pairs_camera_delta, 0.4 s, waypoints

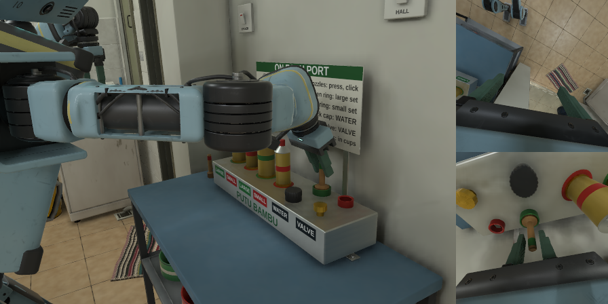R 229 41 864, 43 78 45, -45 -24 86, 28. L -441 -224 1187, 6 95 31, -66 -19 73, 110. Base. Camera 463, -7 -95 -30

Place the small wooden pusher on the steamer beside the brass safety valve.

R: position x=-3 y=-27 z=-8 rotation rx=+0.0 ry=+0.1 rz=-0.3 | L: position x=+0 y=+0 z=+0 rotation rx=-0.4 ry=+0.0 rz=-0.1 | base forward=+0 left=+0 turn_left=+0.0
